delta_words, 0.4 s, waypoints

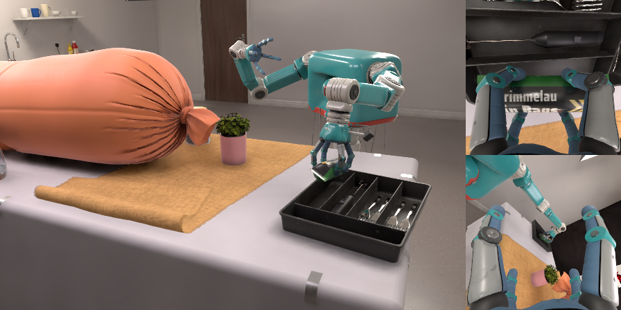R 146 193 1787, 58 7 -81, -77 -25 -58, 126, tips 0 -73 123, 72 0 123, 0 72 123, -72 0 123. L 260 420 1024, -13 98 -15, 19 -12 -97, 68, tips 0 42 123, 41 0 123, 0 -40 123, -39 0 123. Camera 516, -1 34 94, 100 3 0

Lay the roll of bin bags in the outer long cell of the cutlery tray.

R right 0 L left 5 down 23 near 3 tipaway 0 close 15t500484497i475501493m503522494r523501494
